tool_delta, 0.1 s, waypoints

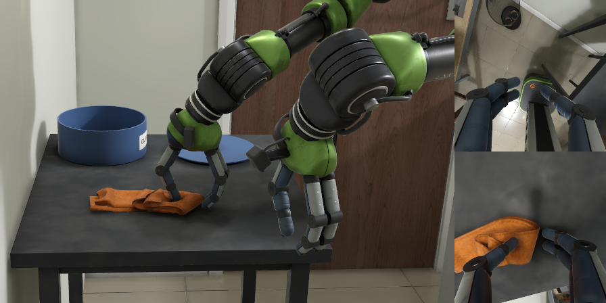R -38 500 1184, 0 100 0, 98 0 -19, 38, tips 0 -28 145, 12 27 146, -12 27 147. L 108 412 867, 0 100 0, -50 0 87, 33, tips 0 26 145, 12 -24 146, -12 -24 147. Base. Camera 523, 1 33 94, 100 -4 0

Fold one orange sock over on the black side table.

R500500507500501501492t500504500i500495500m500496500 L500501500500500499500t500500501i500499500m500499500 B500499500
